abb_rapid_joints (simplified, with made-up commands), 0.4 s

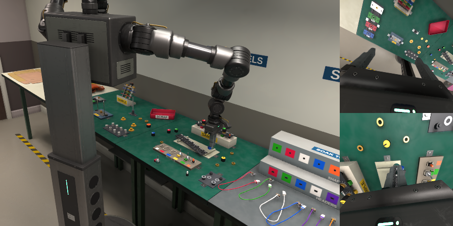R joints 71 67 -122 101 -42 -16 -143, 346 -490 86, 0 0 -100, -99 13 0, 7. L joints 131 35 -133 83 -78 35 130, 564 386 521, 0 0 -100, 0 -100 0, 110. Torso joints 931. Base. Camera -902 -885 778, 82 43 -38, 47 -88 3
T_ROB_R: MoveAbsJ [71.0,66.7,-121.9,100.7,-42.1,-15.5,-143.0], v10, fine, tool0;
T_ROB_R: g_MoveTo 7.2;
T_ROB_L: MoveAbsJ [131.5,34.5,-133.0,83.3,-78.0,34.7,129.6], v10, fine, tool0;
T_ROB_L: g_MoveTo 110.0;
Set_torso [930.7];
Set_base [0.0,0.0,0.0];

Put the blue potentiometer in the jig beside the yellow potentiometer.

T_ROB_R: MoveAbsJ [70.3,59.6,-123.7,116.4,-45.9,-29.3,-133.0], v300, fine, tool0;
T_ROB_R: g_MoveTo 0.1;
T_ROB_L: MoveAbsJ [131.5,34.6,-133.0,83.4,-78.0,34.7,129.6], v10, fine, tool0;
Set_base [-0.1,0.0,0.0];
